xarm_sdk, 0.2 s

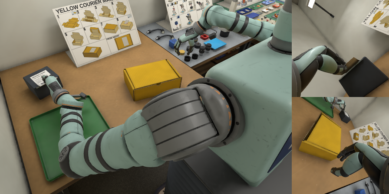R 486 -208 131, 0 0 -100, 63 78 0, 32, tips 13 17 104, 18 61 106, 3 61 105. L 691 377 95, 86 19 -47, -46 -10 -88, 0, tips 13 -33 105, 18 -43 105, 3 -43 105. Base. Camera -58 392 647, 57 -40 -72, -57 -82 0
right.set_servo_cartesian([486.2, -207.8, 131.5, -179.8, 0.0, 140.9])
right.set_gripper_position(338)
right.move_thumb(12.9, 16.7, 104.3)
right.move_index(17.8, 61.3, 105.5)
right.move_middle(3.1, 61.3, 105.4)
left.set_servo_cartesian([691.3, 376.9, 94.9, -118.1, 0.0, -77.7])
left.set_gripper_position(0)
left.move_thumb(12.7, -32.9, 104.7)
left.move_index(17.6, -42.5, 105.5)
left.move_middle(3.4, -43.4, 105.4)
base.move(0.0, 0.0, 0.0)

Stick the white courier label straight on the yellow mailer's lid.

right.set_servo_cartesian([485.4, -208.1, 131.9, -179.9, 0.1, 140.9])
right.set_gripper_position(337)
right.move_thumb(12.9, 16.7, 105.1)
right.move_index(17.8, 61.5, 105.5)
left.set_servo_cartesian([679.3, 374.3, 119.7, -117.9, 0.0, -77.7])
left.move_thumb(18.1, -67.8, 81.7)
left.move_index(15.5, -18.2, 89.5)
left.move_middle(4.6, -29.9, 96.9)
base.move(0.2, 0.1, 0.0)
